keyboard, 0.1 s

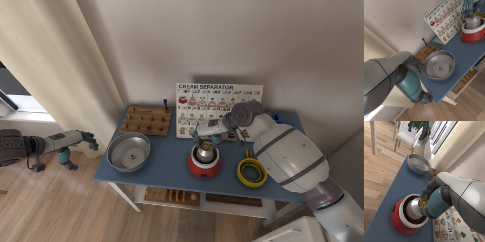R 68 646 407, -3 100 0, -93 -2 36, 23, tips 21 37 152, 34 79 154, 9 80 154. L -421 590 339, 0 100 0, -42 0 -91, 76, tips 21 -9 153, 34 -106 154, 9 -106 154. Base. Camera 810, -4 76 65, 100 6 0

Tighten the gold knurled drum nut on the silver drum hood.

R> a1 w1 e9 x15 thumb 1 5 -2 index -1 -2 0 middle -1 -2 0
